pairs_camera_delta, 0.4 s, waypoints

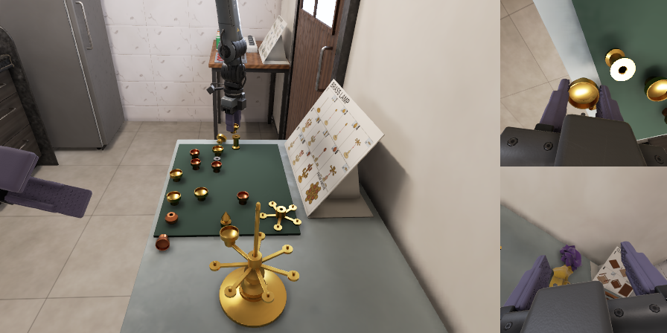R -172 19 266, 97 23 3, 10 -32 -94, 94. L -64 -155 1186, -3 83 55, -48 48 -74, 38. Base. Camera 597, 3 -84 -55

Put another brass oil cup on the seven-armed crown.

R: position x=+0 y=+0 z=+0 rotation rx=-0.1 ry=+0.0 rz=-0.1 | L: position x=-1 y=-35 z=-88 rotation rx=-0.5 ry=+3.0 rz=+2.1 grip=-8 | base forward=+0 left=+0 turn_left=+0.0
